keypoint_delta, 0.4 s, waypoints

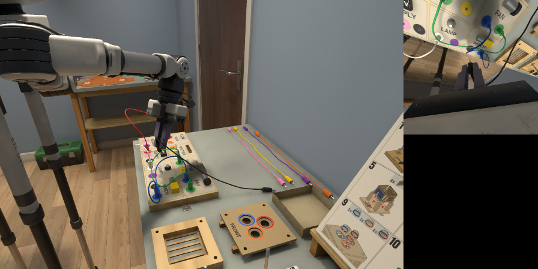R -130 334 653, -23 92 -33, 83 0 -56, 12. Base. Camera 1285, -1 43 90, 100 3 0

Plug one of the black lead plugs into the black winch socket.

R508592486464468467439468476
